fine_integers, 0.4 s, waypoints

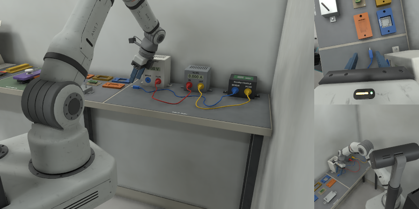R 555 311 56, -17 40 -90, 93 38 -1, 54. Base. Camera -165 -600 399, 63 67 -38, 73 -68 1
55497,31142,5554,-15371,-22800,-3409,5432,0,0,0

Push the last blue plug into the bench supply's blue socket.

55645,31038,1778,-14285,-23433,-3140,5432,6,0,0
